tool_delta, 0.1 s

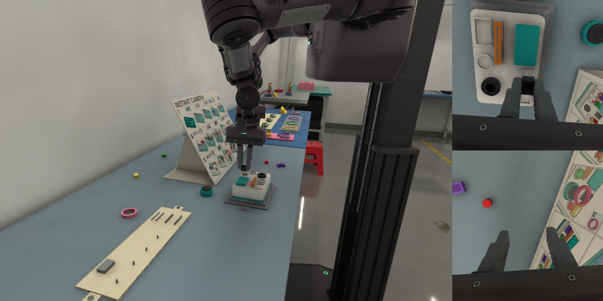R 98 282 1075, 0 100 0, -100 0 -7, 46. L 64 305 805, 0 100 0, -95 0 30, 15. Base. Camera 391, 1 31 95, 100 -3 0

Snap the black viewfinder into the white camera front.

R500500500 L501499500500500500485 B500500500
